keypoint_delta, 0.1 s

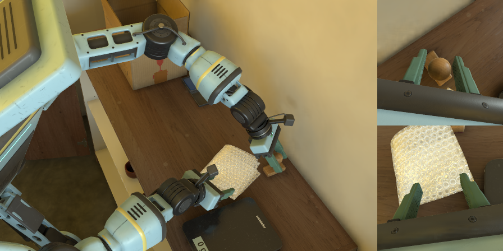R 112 1014 716, 60 55 57, 69 1 -73, 62. L 284 991 780, 53 83 -20, -37 1 -93, 43. Camera 1840, 2 73 68, 100 -2 0

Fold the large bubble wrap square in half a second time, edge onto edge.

R500501500497500503503500497 L500500500511500529488500472
